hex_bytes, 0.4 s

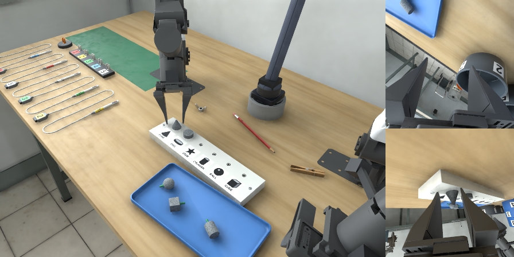R -50 481 609, 5 80 -60, 100 0 7, 38. L 157 407 205, -45 89 -6, 78 36 -51, 75. Camera 1336, -1 64 77, 100 1 0

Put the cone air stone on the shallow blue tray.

7C980D82A8108627EC7F08007FF800800800800000
